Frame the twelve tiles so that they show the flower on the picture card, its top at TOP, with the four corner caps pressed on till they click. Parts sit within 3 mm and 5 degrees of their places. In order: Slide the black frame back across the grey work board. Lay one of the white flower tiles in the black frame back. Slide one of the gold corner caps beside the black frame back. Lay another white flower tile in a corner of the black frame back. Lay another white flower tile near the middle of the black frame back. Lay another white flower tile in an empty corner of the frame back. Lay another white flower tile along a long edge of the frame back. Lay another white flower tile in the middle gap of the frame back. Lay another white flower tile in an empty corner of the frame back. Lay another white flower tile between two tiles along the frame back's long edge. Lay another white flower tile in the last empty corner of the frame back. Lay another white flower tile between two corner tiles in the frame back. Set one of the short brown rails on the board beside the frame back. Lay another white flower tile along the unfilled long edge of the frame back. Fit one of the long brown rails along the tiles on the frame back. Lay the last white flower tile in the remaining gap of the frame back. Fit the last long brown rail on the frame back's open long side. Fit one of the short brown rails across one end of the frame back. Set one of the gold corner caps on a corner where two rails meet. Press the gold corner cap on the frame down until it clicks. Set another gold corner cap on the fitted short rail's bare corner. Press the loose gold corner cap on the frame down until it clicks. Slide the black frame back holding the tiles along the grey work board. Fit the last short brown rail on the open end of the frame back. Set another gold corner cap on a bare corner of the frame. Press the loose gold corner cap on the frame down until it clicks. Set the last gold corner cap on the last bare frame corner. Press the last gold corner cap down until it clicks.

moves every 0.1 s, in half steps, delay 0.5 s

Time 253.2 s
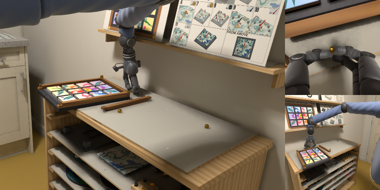C519 R497616607516597519467487594007t500482658i515515660m485508660e512492494

R494476489t500503499e503488494
R489452473m500499500e511472480
R487442449e523466461
R488450428e532470445
R488460414e539474432
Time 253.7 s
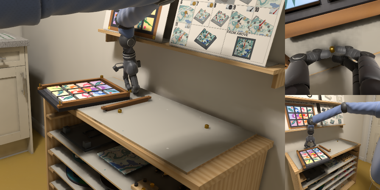C519 R497616607516597519467487594005t500484658i515515660m485508659e512492494

R489468410e536480435
R491476431e526488453
R492484456e516494468
R495492476e508500486
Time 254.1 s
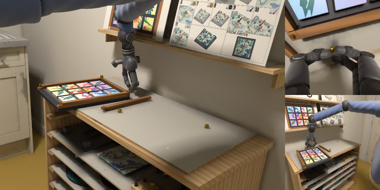C519 R496608599516597520467487593004t500484659i515514661m485508658e517484485

R497494486e505500491
hold
hold
hold
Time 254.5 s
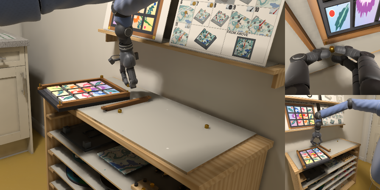C519 R494601583516597520467486593004t500484659i515514661m485507658e523480474

hold
hold
hold
hold
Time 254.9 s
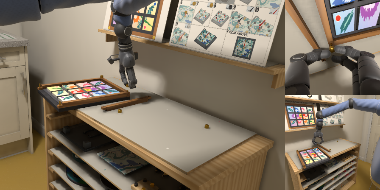C519 R494601580516597519467487593004t500484659i515514661m485507658e524480472

R497502500
R497508500
R499512499
R499510499
R496508499
R496506499
R497504500
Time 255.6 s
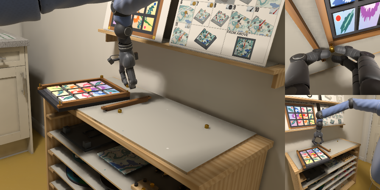C519 R494602580516597519467487594004t500484659i515514661m485507658e524480473

R499504499
R499506499
R497506500
R497502500
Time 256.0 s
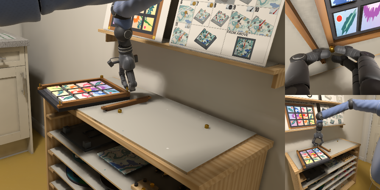C519 R494605580516597519467487594004t500484659i515514661m485507658e524482473

hold
hold
hold
hold
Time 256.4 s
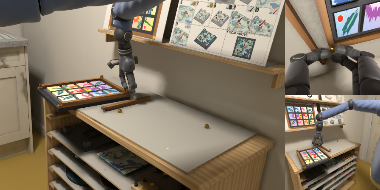C519 R494607580516597519467487594004t500484659i515514661m485507658e524483474

hold
Rt500502499i500497499
Rt500501500i500499500
Rt500498500i500502500m500502500
Rt500497500i500503500m500503500
Rt500495499i500504499m500505500
Rt500495500i500505500m500510501
Rt500497500i500503500
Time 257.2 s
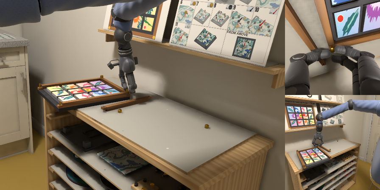C519 R494607580516597519467487593004t500484659i515515661m485507658e524483474

Rt500499500i500501500m500507501
hold
hold
hold
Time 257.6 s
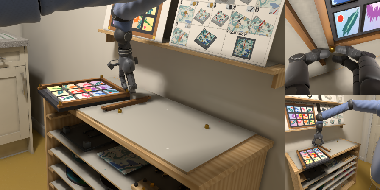C519 R494607580516597519467487593011t500480659i515518661m485511658e524483474

R497496500
R497486500499500501500
R496472499497500503500
R493472502489500509500t500503500i500498499
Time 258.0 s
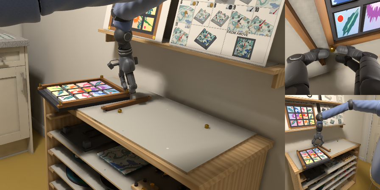C519 R494607580516597519467487593019t500478659i515520661m485519660e524483474

R487488505479500516500t500505499i500497499m500498500e481496532
R485500508476500519500t500502499i500499499m500499500
R489502506481500515500t500502499i500498499m500498500
R492500503488500510500t500499500i500499500
R494496500493500504500t500499501m500500501
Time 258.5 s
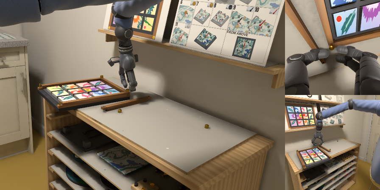C519 R493603580512598515467489594018t500479659i515520661m485519660e524482474

Rt500499501i500500501
hold
R497498500500500500500
hold
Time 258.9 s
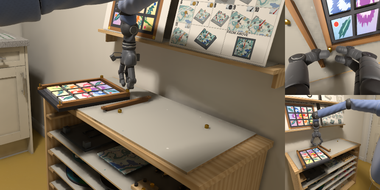C519 R491603581501600501468499595013t500482658i515517659m485517660e520482481

hold
R497502500
R497506503
R497512503
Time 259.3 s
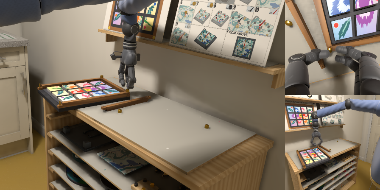C519 R491603581500600500468500595014t500481658i515518660m485518660e519482482

R497516500
R499522499
R499530499
R499532499
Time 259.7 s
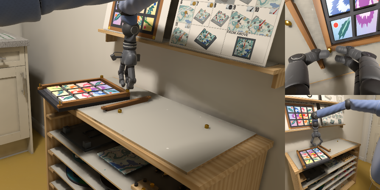C519 R491604581500600500468500595014t500481658i515518660m485518660e519483483

R497532500t500498505
R497532500t500497508
hold
Rt500496511
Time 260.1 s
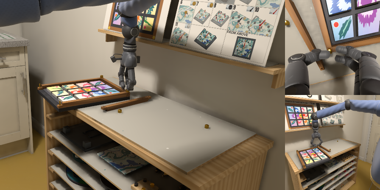C519 R491606581500600500468500595012t500483653i515518660m485518660e519485483

R496528504t500495512
Rt500495513
Rt500494514
R496526504t500493515
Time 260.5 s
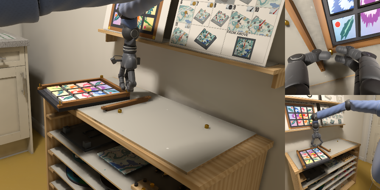C519 R491607580500600500468500595011t500485650i515518660m485518660e519486483

R495516506t500492516
R495502509t500492515e497498503
R495494506t500491514
R494486500t500491512
R481472493501498501500t500492509
R461464483501494501500t500490505i500503500m500503500
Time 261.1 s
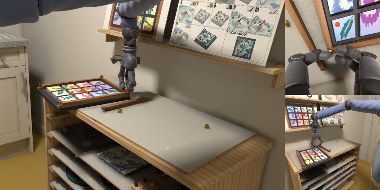C519 R491606581500600500468500595011t500484653i515518660m485518660e519485483

R427470472500490500500t500488497i500511500m500511500
R396486465500486500500t500487493i500519503m500519503e490486510
R379500462500484500500t500488500i500525516m500525516
R376504462500482500500t500486510i500516515m500516515
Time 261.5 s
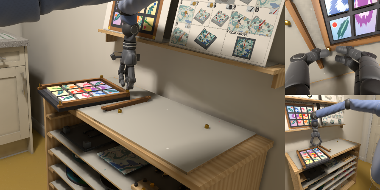C519 R490603582500600500468500595017t500479666i515518660m485518660e518482483

R377506461499482501500t500490512
R377504461499482501500i500504505m500504505e476500535
R377504461499484501500t500497503
R376504460499484501500t500500499
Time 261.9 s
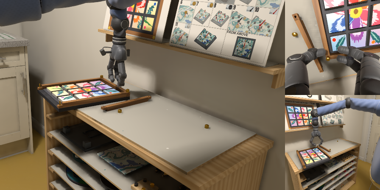C519 R472598576500600500460500591044t500464665i515530662m485530662e517478484

R377506461499482501500t500500499e462508549
R377506461499482501500e455504554
R380504461499484501500e452506554
R389504464500484500500e455510551
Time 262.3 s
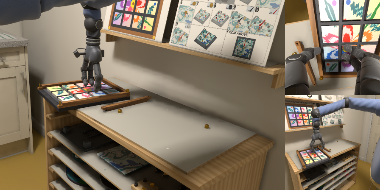C519 R446600567500600500448500585070t500452678i515545677m485545677e511478492

R416502473500488500500e462510541
R443500482499492501500e477506525
R470500491
R487500496
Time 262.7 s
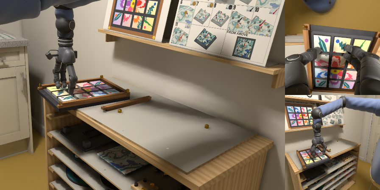C519 R419601559500600500437500577073t500452677i515546678m485547678e500478504

R496498499
hold
hold
hold
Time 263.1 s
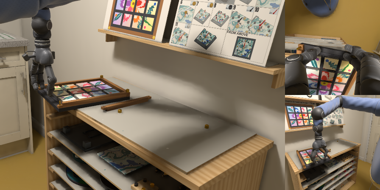C519 R402602553500600500431500572073t500452677i515546678m485547678e493479511

hold
hold
R496524502501500499500
R494546503503500497500
R494546503503500497500
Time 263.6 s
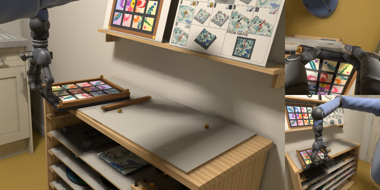C519 R402602553500600500431500572073t500452677i515546678m485547678e493479511

R499532501
R503518503
R509506505
R516500512e507498493
R525500521
